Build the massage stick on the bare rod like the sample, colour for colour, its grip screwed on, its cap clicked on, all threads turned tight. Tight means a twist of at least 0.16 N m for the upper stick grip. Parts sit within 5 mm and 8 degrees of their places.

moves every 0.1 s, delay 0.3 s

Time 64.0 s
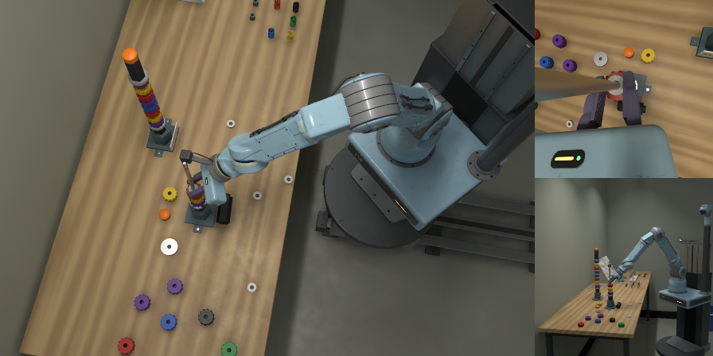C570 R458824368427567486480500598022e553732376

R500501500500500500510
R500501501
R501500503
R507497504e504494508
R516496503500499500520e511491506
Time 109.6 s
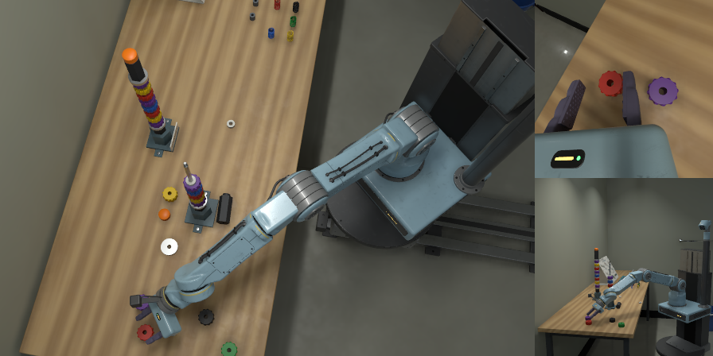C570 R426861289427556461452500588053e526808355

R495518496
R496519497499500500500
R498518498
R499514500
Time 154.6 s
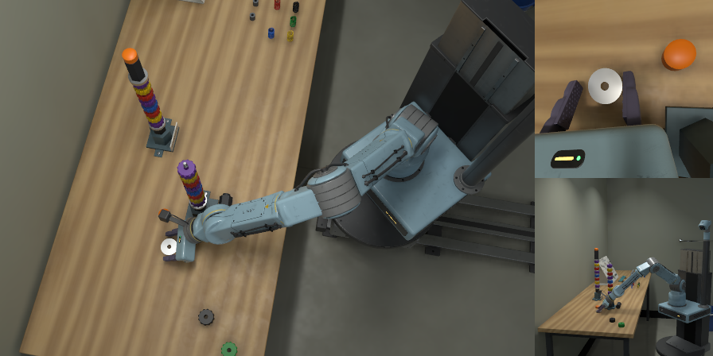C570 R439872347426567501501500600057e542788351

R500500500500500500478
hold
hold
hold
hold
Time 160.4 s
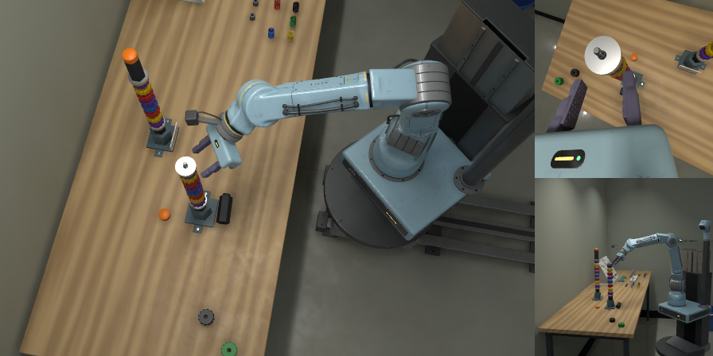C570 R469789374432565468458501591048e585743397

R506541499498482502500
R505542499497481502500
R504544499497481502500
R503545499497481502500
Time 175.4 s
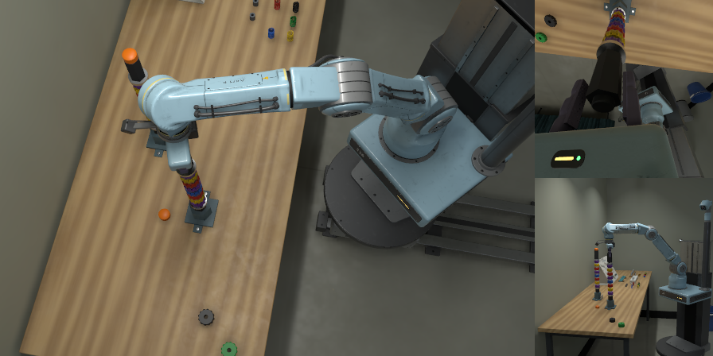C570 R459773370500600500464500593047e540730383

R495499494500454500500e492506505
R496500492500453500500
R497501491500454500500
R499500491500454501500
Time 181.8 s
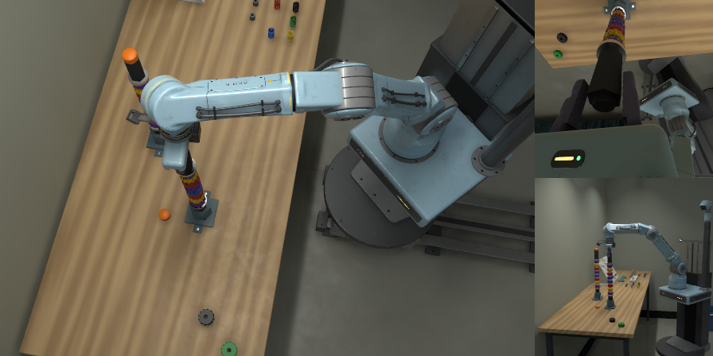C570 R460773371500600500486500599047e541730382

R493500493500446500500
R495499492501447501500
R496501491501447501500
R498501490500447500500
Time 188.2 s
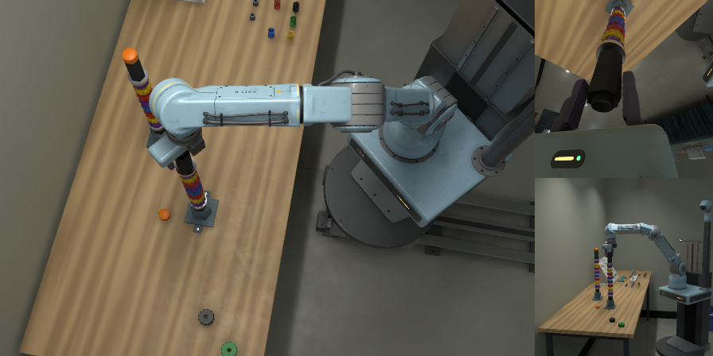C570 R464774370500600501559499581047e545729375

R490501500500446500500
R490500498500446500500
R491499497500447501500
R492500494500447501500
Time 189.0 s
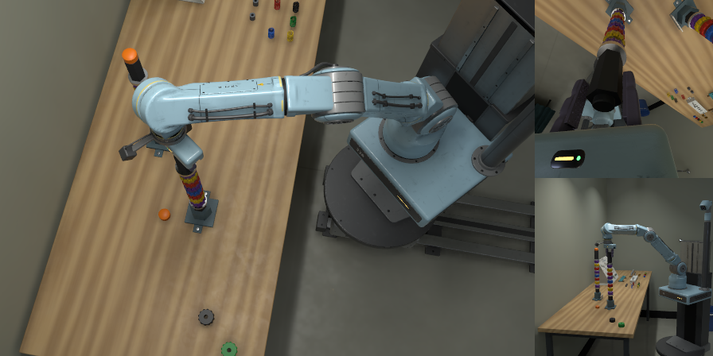C570 R457774368500600500418500557047e537734381

R500500490500447501500
R502499491500447500500
R504500491501447500500e501497505
R506501492501448501500e504494505
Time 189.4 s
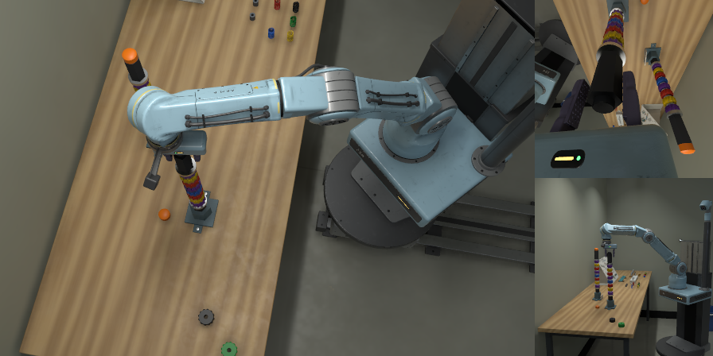C570 R456774364500600500402500480047e535735382

R507500494500448501500e506493504
R508499495500449500500
R508500496501450500500
R508500500500456501500
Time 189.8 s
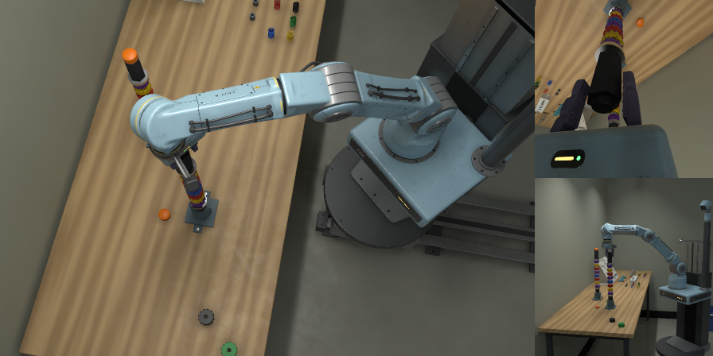C570 R458774361500600500445500417047e536733383

R507500503500465501477
R504500503500480500500
R501500500500492500500
hold
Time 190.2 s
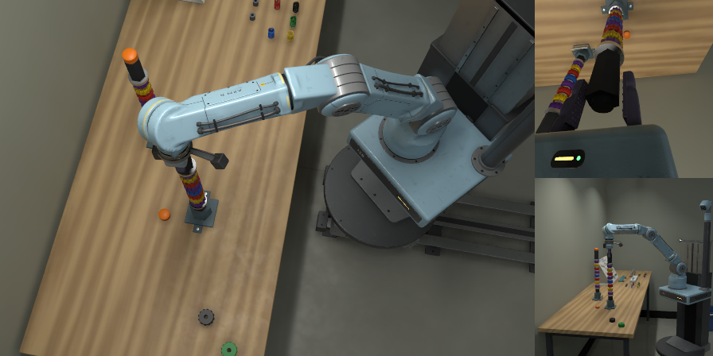C570 R461774361500600500506500400047e539730386

hold
hold
hold
hold
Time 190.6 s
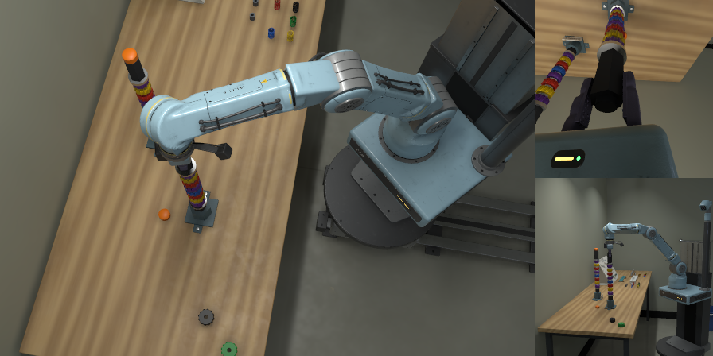C570 R462774361500600500514500401036e540729386

R498500500500514500500
R495500500500529500500
R494500501500540499500
R493500503499547499500
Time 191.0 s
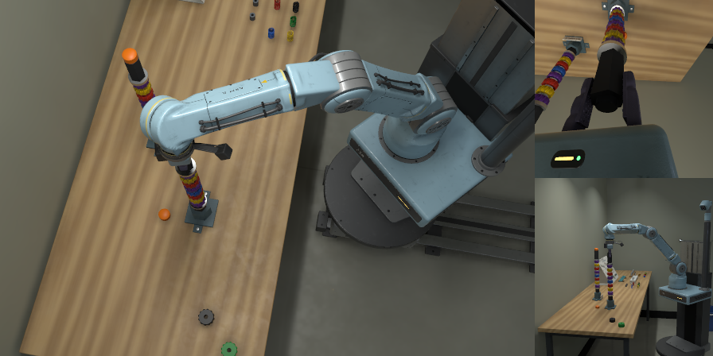C570 R461774361500600500505500400035e539730385

R494500504499550499500
R494500504499551499500
R495500505499553499500
R496500507499554499500
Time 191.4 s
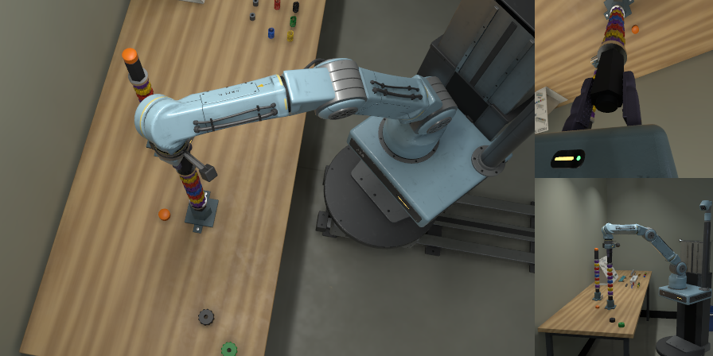C570 R458774362500600501443500418035e537732383

R498500507499553499500
R500500508498554500500
R501500508498554500500
R502500507498553500500
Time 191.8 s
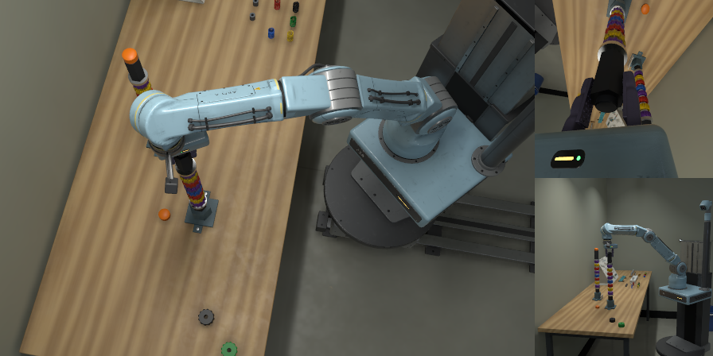C570 R457774365500600501401500484035e536734381

R504500506498553500500
R505500506498554500500e507493500
R506500505498554500500
R507501503498555500500
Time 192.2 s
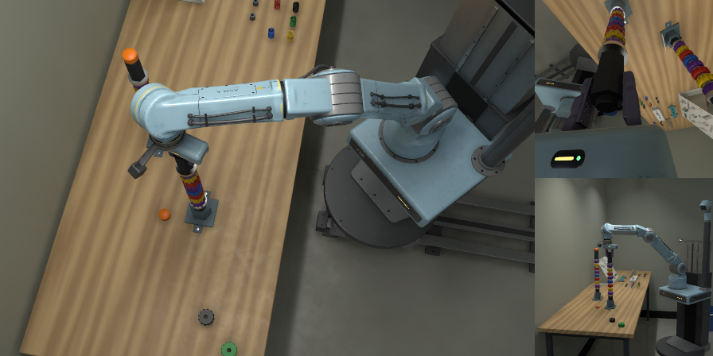C570 R458774368500600502420499559035e538733380

R508501501498554500500
R508501500498554500500
R507501498498553500500
R507501496499552500500
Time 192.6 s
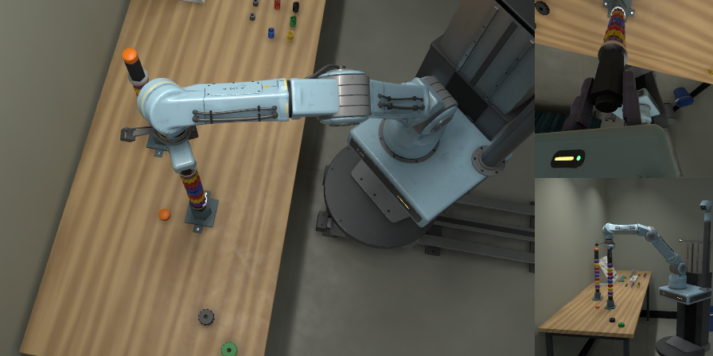C570 R461774370500600501488499599035e542731378

R506501495499551500500
R505501495498551500500
R504501494499551500500
R503501493499550500500
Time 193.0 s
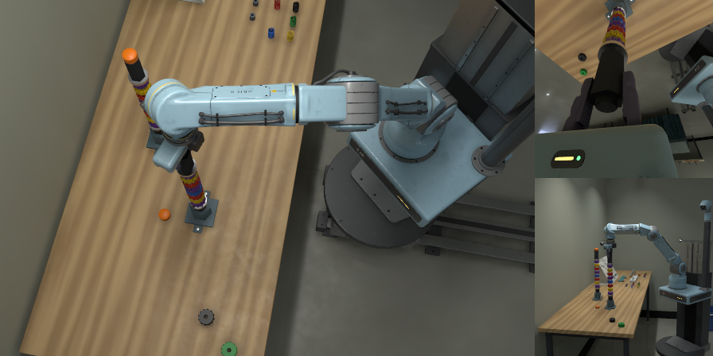C570 R464774369500600501561499579035e545730374

R502501492499549500500e502508483
R500501492499549500500e500516475
R499501492499546500500e498517476
R498501494499541500500e498512486
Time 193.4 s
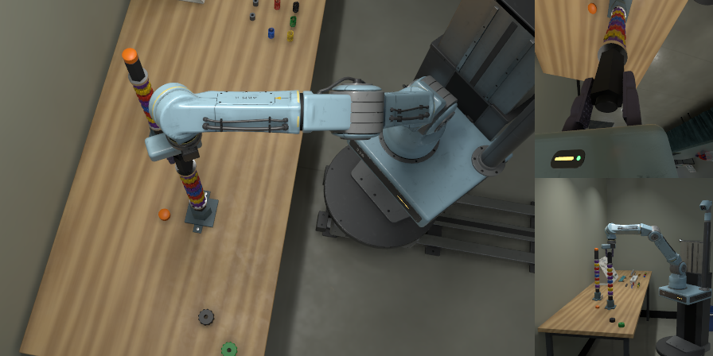C570 R465774367501600501599499516035e546732369

R498501495499531500512
R498501497499516500500
hold
R500500500500501500500
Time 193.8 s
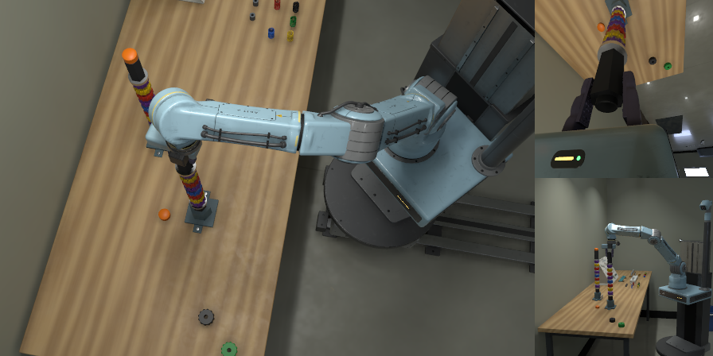C570 R465774364501600501591500458036e545737363

R501500501500496501500
R503500502500484501500
R505500504500471500500
R503500506500461500500e504489511
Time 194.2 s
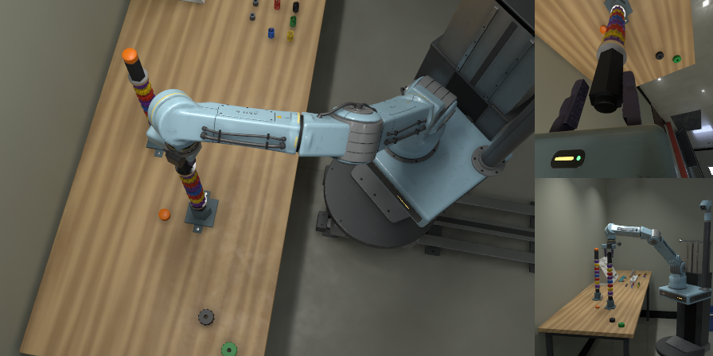C570 R465774363500600500590500455048e546737362

R501500508501456501500e503488514
R499499509500453501500
R498500507500452500500
R496500508500451500500
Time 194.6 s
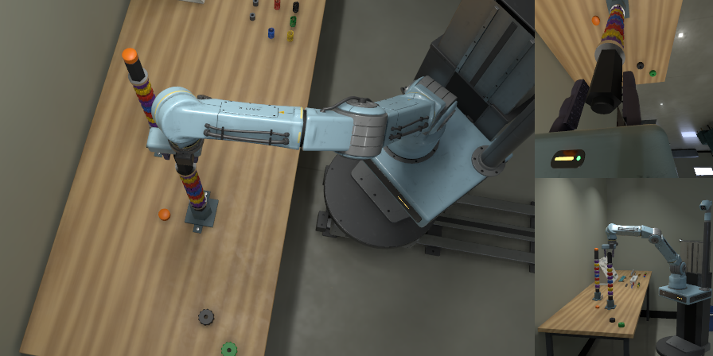C570 R466774366500600500600500507048e547733366

R495500508500449501500
R493500507500449501500
R492500504500450501500
R491500503501448501500
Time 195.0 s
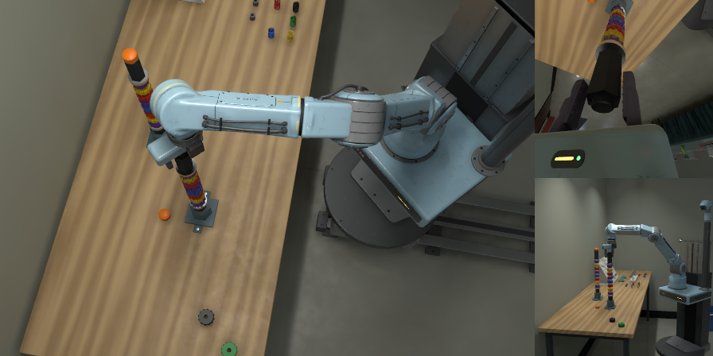C570 R465774369500600500569500573048e546732369

R491500502501447501500
R490500500500447500500
R490500498500447500500
R491500496500446500500
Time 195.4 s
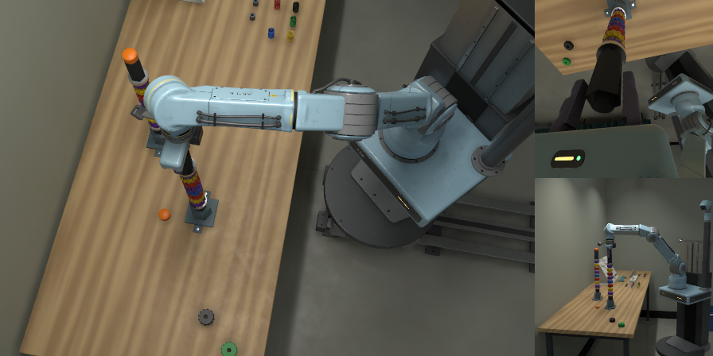C570 R461774371500600500499500600048e543733373

R492500494500446500500
R494500493500447501500
R495500491500447501500
R497499490501446501500
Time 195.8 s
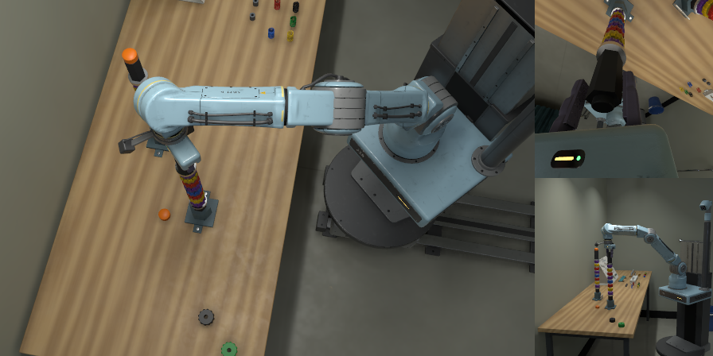C570 R457774369500600500427500568048e537735376

R498500490501447500500
R501500490500448500500
R503500492500449500500
R505500492500449501500
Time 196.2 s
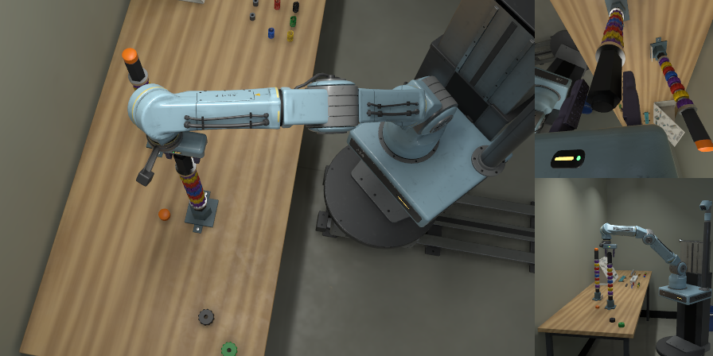C570 R456774365500600500400500495048e535737377

R506500492500449501500
R507500494501449501500
R508500495501450500500
R508500497500453500500
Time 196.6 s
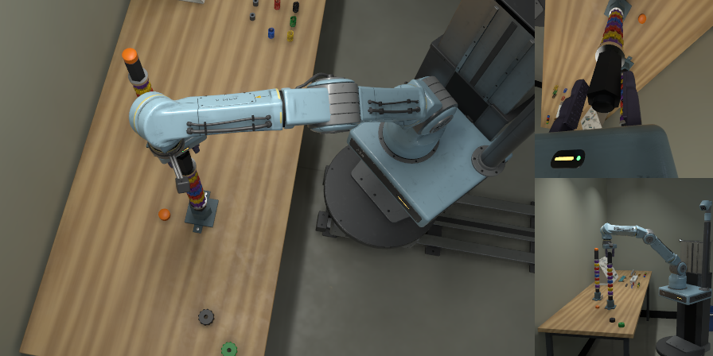C570 R457774362500600500431500427048e537736377

R507500500500459500500
R506500503500468501477
R503500502500482501500
hold
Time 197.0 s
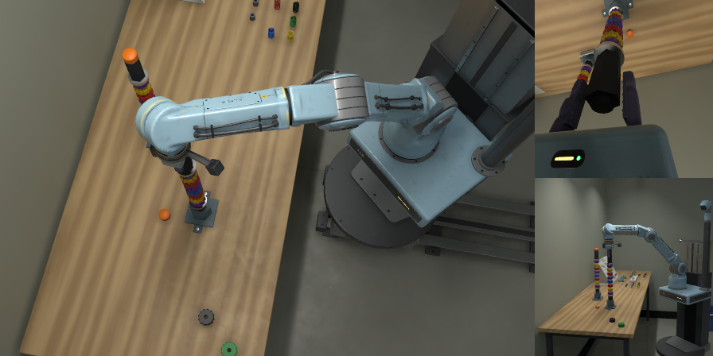C570 R461774361500600500494500400048e540732378

hold
R500500500
hold
hold
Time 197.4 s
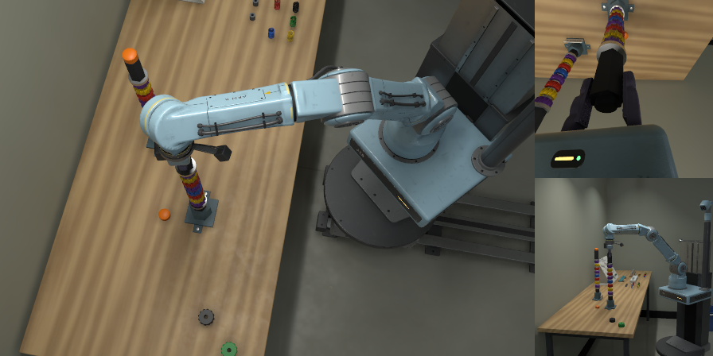C570 R461774361500600500510500400036e541731378

hold
R498500500500513500500
R496500500500528499500
R494500501500539499500
R494500502500545499500
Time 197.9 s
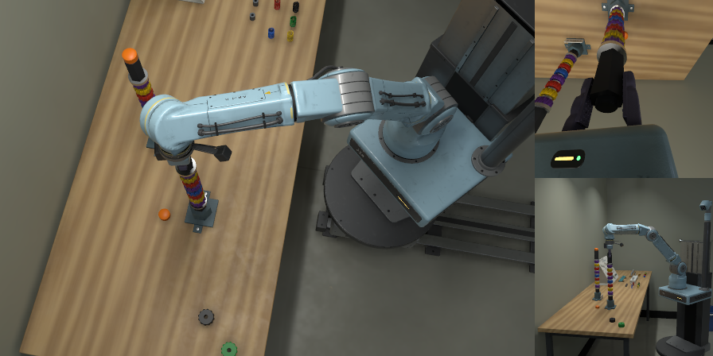C570 R461774361500600500507500400035e541731378

R494500504499549499500
R494500505499551499500
R496500506499551499500
R497500506499551499500
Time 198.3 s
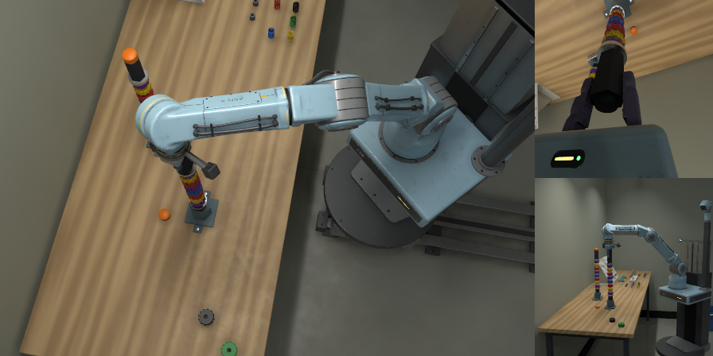C570 R459774362500600501449500414035e538734377

R498500507499552499500
R499500508498554499500
R501500508498554499500
R503500507498554500500
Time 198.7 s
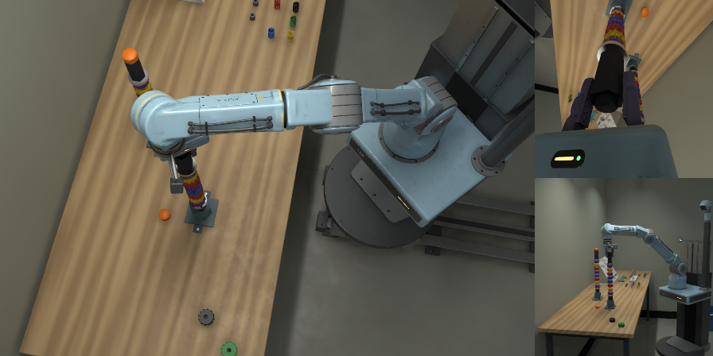C570 R457774364500600501404500473035e537736376

R504500506498554500500
R505500506498554500500
R506500505498554500500
R507500503498554500500
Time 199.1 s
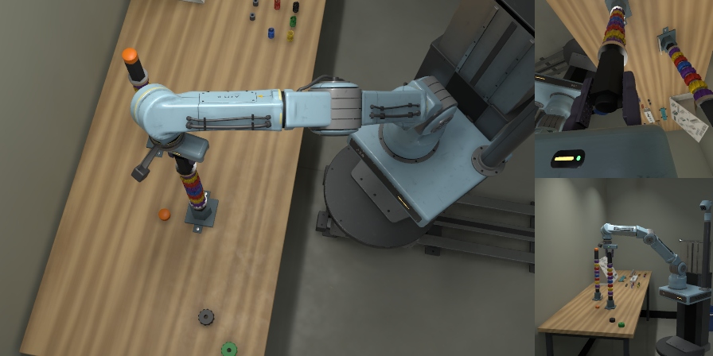C570 R457774368500600501414499551035e538735375

R507500501499554500500
R507500500499554500500
R507500499498553500500
R507500497499552500500
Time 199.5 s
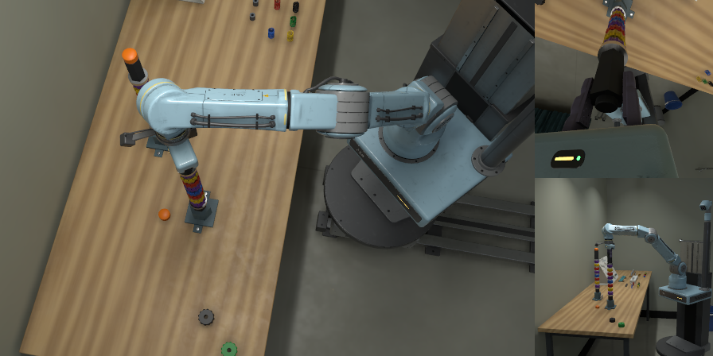C570 R460774370500600501477499597035e541734373

R507500495499551501500
R506501495499550501500
R504501494499549500500
R502500493499549500500
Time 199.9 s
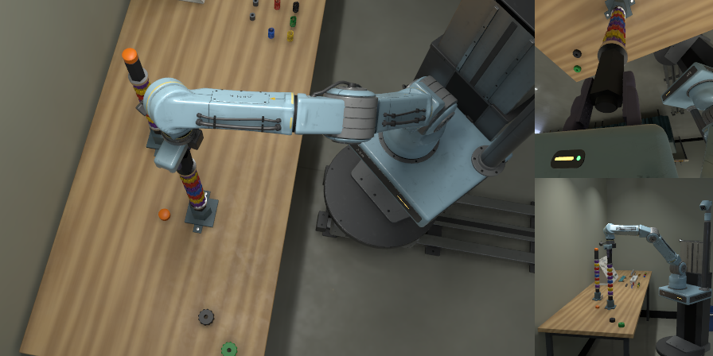C570 R463774369501600501553498585035e545733369

R502501492499549500500e502507486
R501501493499548501500e500511483
R499501492499547500500e499509488
R498501494499542500500
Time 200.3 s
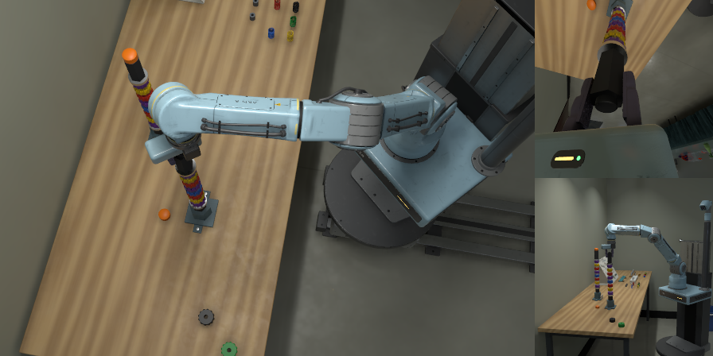C570 R465774367501600501596499527035e546734366

R498501494499535500512
R498501496499522501500
R498500499499509500500
R500499501500502500500
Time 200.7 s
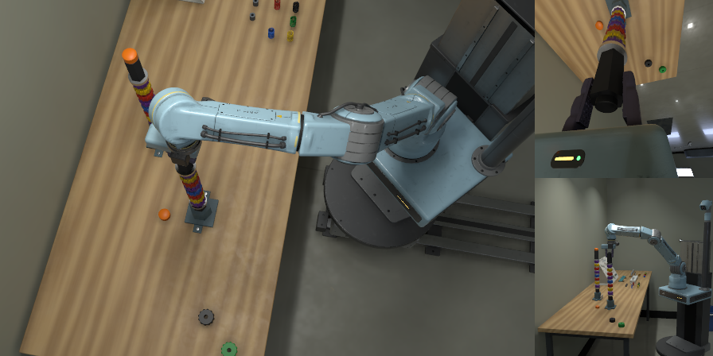C570 R465774364501600501593500463035e545737362

R500500501500499500500
R502500500500489500500
R504500503500476500500
R505500505500464501500e507489507
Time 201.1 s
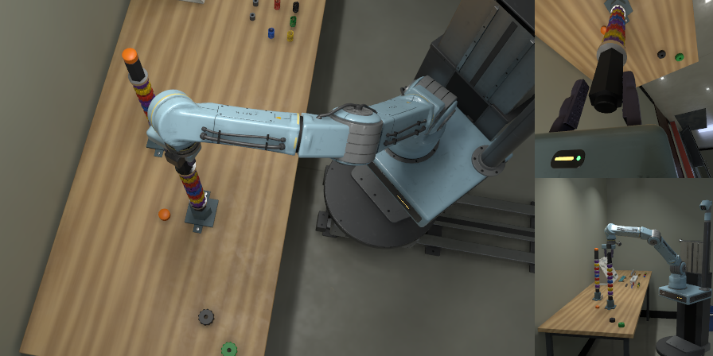C570 R465774363500600500587500450048e545737362

R503500507500456501500e506484518
R500499509500453501500e502486519
R498499509500452500500
R497500507501451500500
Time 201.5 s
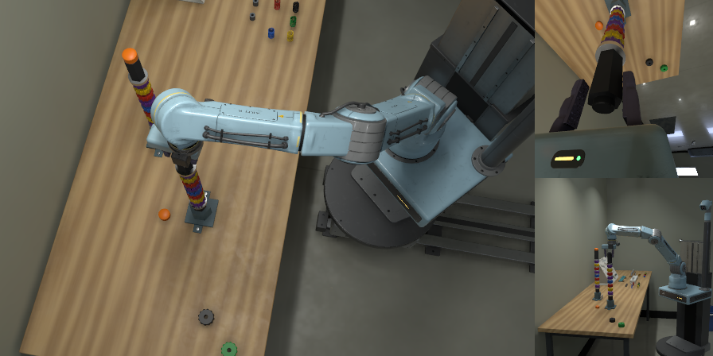C570 R466774365500600500599500489048e548733366

R495500508501450501500
R494500507500450501500
R493500506500448500500
R492500504500447500500
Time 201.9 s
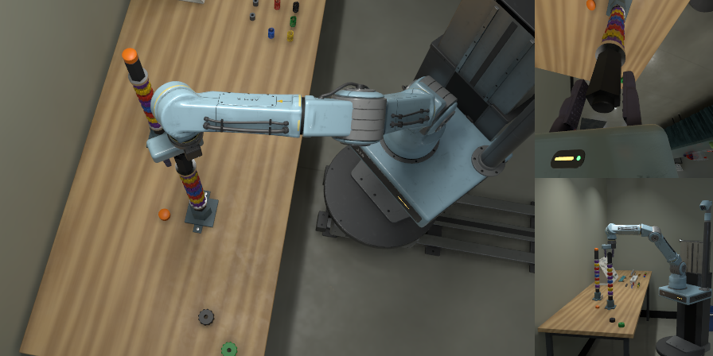C570 R465774368500600501582499558048e546731370

R491500502500447501500
R490500500500447501500
R490500499500447500500
R491500497500447500500
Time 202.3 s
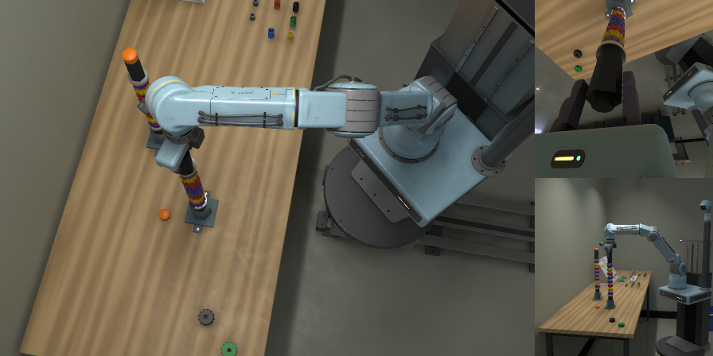C570 R462774371500600500518500598048e543732374

R492500495500447500500
R493500493500447501500
R494501492500447501500
R496500491500447501500
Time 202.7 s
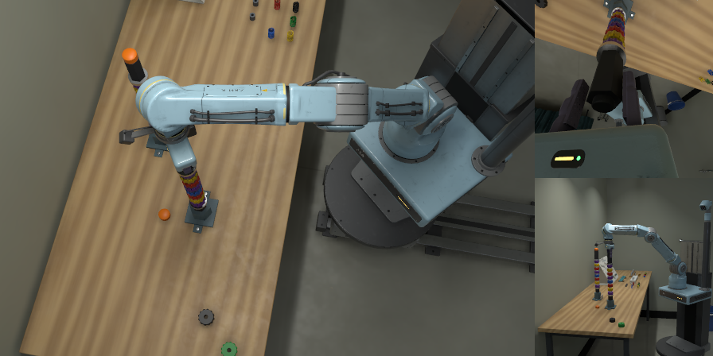C570 R458774370500600500443500582048e538734377

R498500491501447500500
R500500491501448500500
R502500490500447501500
R503499491500448501500
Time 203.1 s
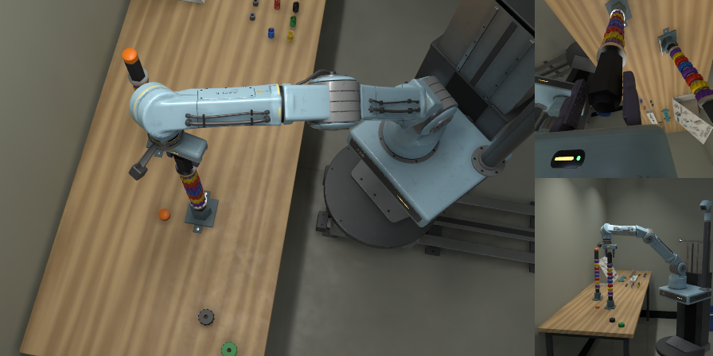C570 R456774366500600500401500517048e536736378

R505499492500448500500
R506500494501451500500
R507500498501459501500
R507500500500469501477
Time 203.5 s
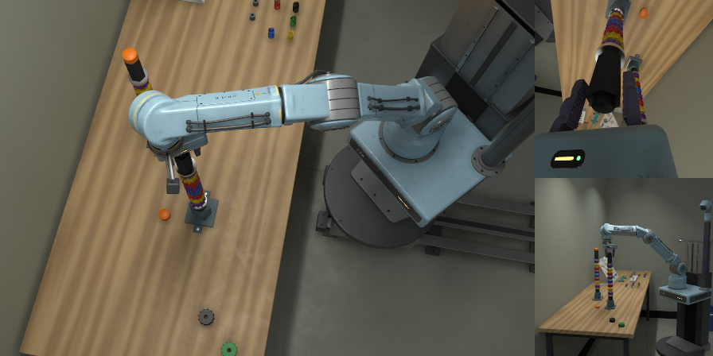C570 R457774362500600500419500442048e536735379

R504500501500484500500
R501501501500495500500
R500501500
hold
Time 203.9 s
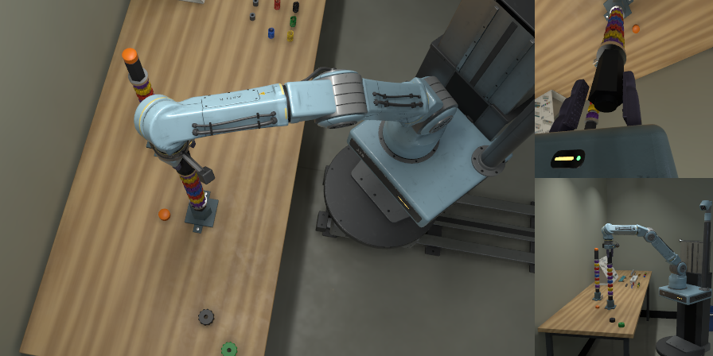C570 R459774362500600500461500408048e539732379

hold
hold
hold
hold
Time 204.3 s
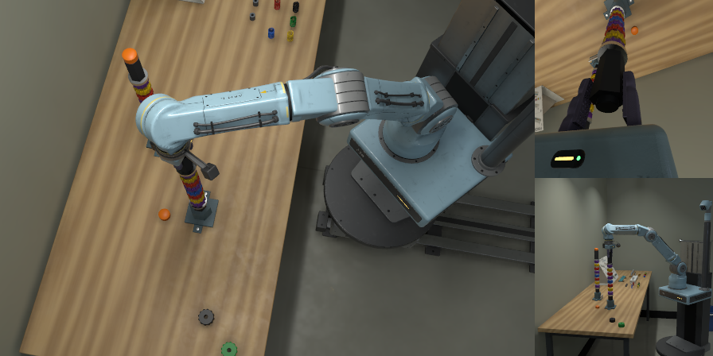C570 R460774362500600500462500407033e539732379

R500500500500500500490
hold
hold
hold
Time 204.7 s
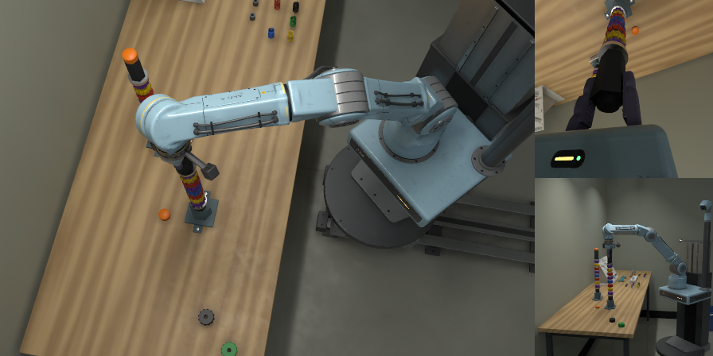C570 R460774362500600501462501407032e539732379

hold
R498500500499514500500
R496500502499529500500
R495500503499541500500
R495500505499548500500
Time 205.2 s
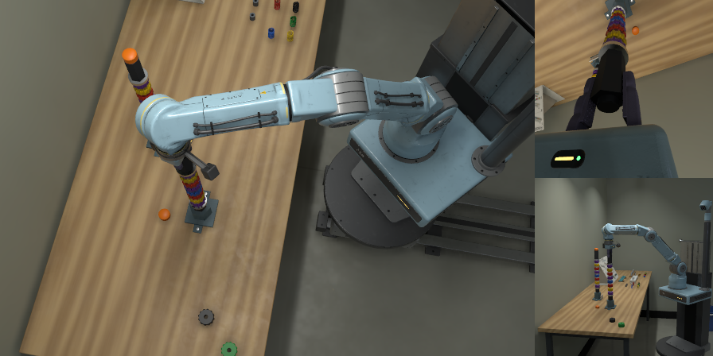C570 R460774362500600501460501408032e539733379

R496500506500551500500
R497500507500552500500
R498500507500552500500
R500500507500553500500
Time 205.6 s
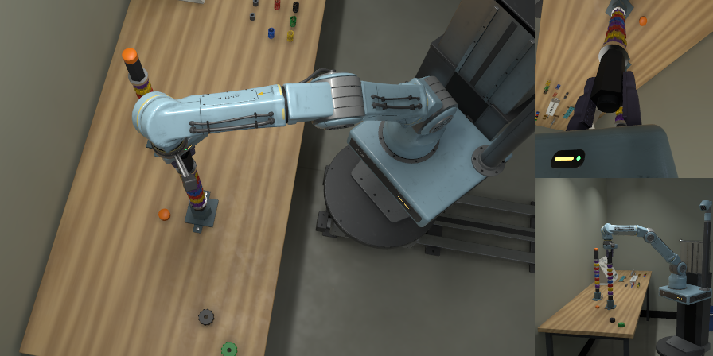C570 R458774363500600500413500450032e537735378

R502500507499553500500
R503500507499554500500
R504500506499554499500
R505500505499555499500
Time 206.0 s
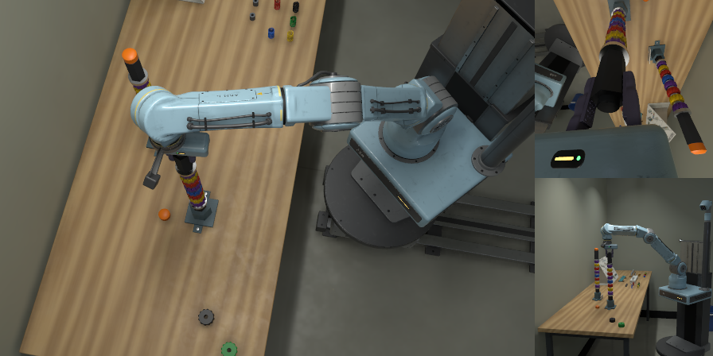C570 R457774366500600500404500527032e538735377

R507500503499554499500
R507500502499553499500
R507500501499553499500
R507500499499552499500
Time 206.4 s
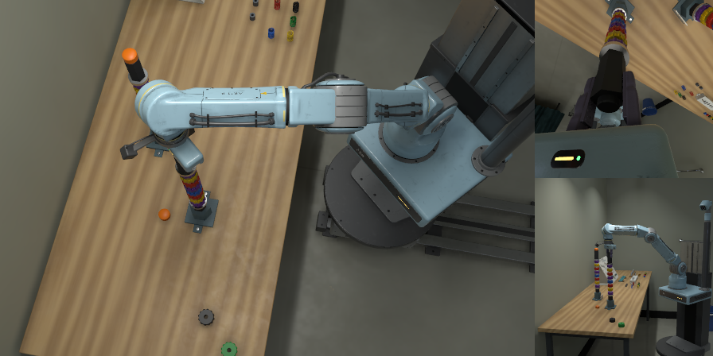C570 R459774369500600501453499588031e541733375

R507500498499551499500
R507500497499551500500
R506500496499548500500
R504500496499541500500
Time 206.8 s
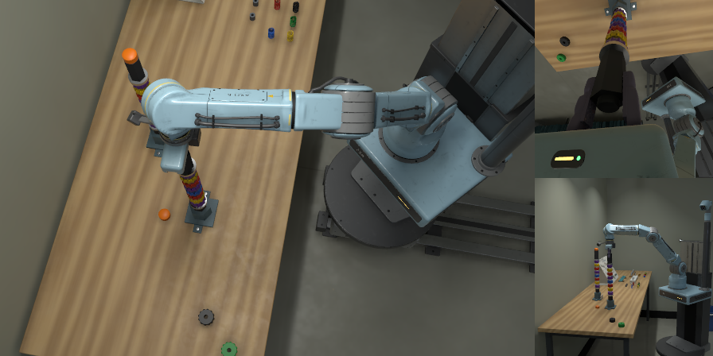C570 R462774369500600501529499596031e544733372

R502500496499530500500
R501500498499516500500
hold
hold
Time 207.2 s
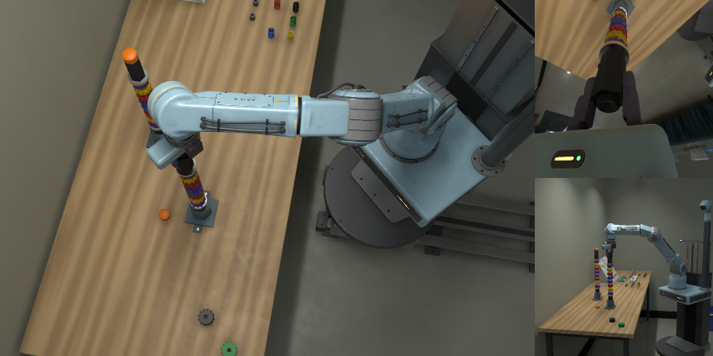C570 R464774368500600501581499558031e546732369

R501500499499504500500
R501500498499509500500
R501500498499513500500
R501500497499515500500
